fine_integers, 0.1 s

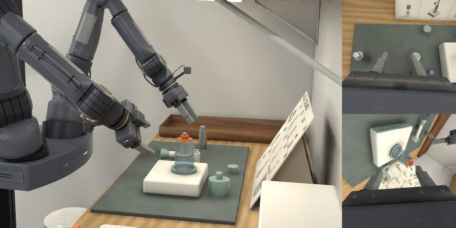R 479 -205 987, 34 76 -55, -34 65 68, 79. L 503 227 952, 62 -1 -78, -1 -100 0, 53. Base. Camera 896 -1514 1343, -25 94 -21, 96 26 1
47935,-20458,98748,-2324,24095,11288,7900,50278,22676,95231,29646,-229,10320,5252,0,0,0

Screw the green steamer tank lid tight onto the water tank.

50839,-18672,97396,-7616,23423,8503,7900,50104,27823,94271,29829,775,10674,5252,-2,19,0
